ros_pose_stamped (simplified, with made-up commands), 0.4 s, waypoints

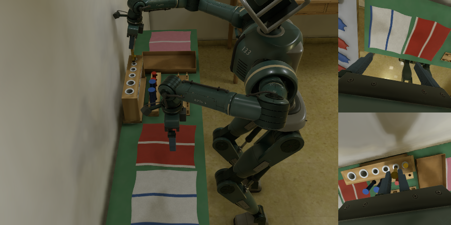R 606 -234 273, 21 0 -98, 1 -100 0, 18. L 394 367 301, 0 0 -100, 0 -100 0, 110. Base. Camera 346 1184 1195, 5 -72 -69, -100 -3 -4
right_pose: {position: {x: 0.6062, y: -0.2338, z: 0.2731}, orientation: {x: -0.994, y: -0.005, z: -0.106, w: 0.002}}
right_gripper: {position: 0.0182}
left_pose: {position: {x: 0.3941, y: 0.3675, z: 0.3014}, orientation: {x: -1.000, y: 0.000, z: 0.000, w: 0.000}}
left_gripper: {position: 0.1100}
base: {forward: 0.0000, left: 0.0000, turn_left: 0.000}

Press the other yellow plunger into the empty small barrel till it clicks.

right_pose: {position: {x: 0.6062, y: -0.2339, z: 0.2655}, orientation: {x: -0.994, y: -0.004, z: -0.106, w: 0.004}}
right_gripper: {position: 0.0108}
